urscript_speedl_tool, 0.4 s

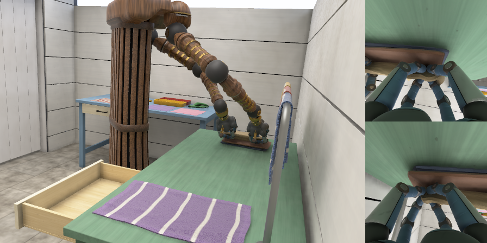R 533 484 1770, 38 75 54, -45 -36 82, 12, tips 0 -15 175, 16 -1 175, -2 17 176, -13 1 174. L 348 483 1836, 37 76 54, -81 55 -21, 9, tips 0 16 176, 15 2 176, -1 -13 176, -12 -3 175. Base. Camera 1343, 2 22 98, 100 -7 0

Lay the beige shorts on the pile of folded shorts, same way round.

speedl(in_tool([0.005, -0.006, -0.008, 0.00, 0.00, 0.00]), a=5) # right
rq_move(255) # right
set_thumb([0.000, 0.000, 0.000]) # right
set_index([0.000, 0.000, 0.000]) # right
set_middle([0.000, 0.000, 0.000]) # right
set_ring([0.000, 0.000, 0.000]) # right
speedl(in_tool([0.007, 0.004, -0.009, 0.00, 0.00, 0.00]), a=5) # left
rq_move(255) # left
set_thumb([0.000, 0.000, 0.000]) # left
set_index([0.000, 0.000, 0.000]) # left
set_middle([0.000, 0.000, 0.000]) # left
set_ring([0.000, 0.000, 0.000]) # left
set_base([0.000, 0.000, 0.000])
